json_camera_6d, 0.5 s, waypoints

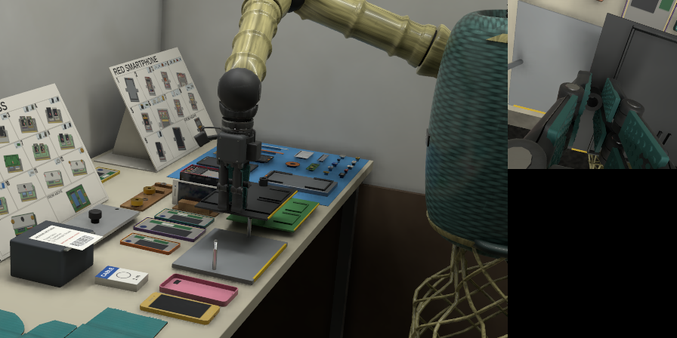R -43 64 1728, -7 95 29, 35 -25 90, 15. Base. Camera 1494, 7 -95 -30
{"arm": {"position": [-0.043, 0.064, 1.728], "rotation": [-0.935, -0.161, 0.315, 0.348, -0.254, 0.902], "gripper": 0.015}, "base": [0.000, 0.000, 0.000]}

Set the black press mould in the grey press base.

{"arm": {"position": [-0.072, 0.089, 1.659], "rotation": [-0.938, -0.166, 0.306, 0.341, -0.266, 0.902], "gripper": 0.000}, "base": [0.000, 0.000, 0.000]}
